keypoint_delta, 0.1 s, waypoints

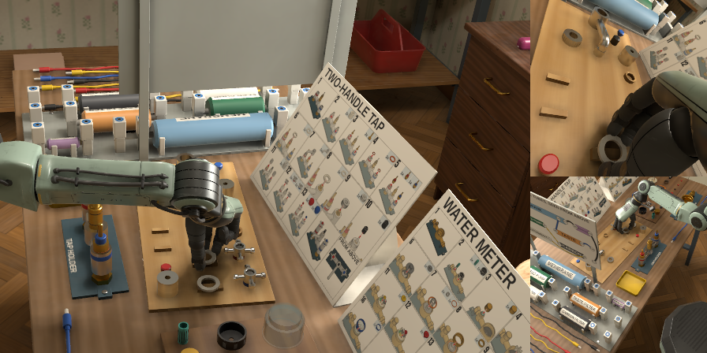R -27 894 1091, 0 100 1, 30 -1 95, 32, tips 20 29 149, 31 80 150, 8 79 150, -13 48 74. Base. Camera 929, 5 55 83, 100 -9 0

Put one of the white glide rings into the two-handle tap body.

R471450501497500514499500482t501507499i500496500m500498499r500500498 B499500500
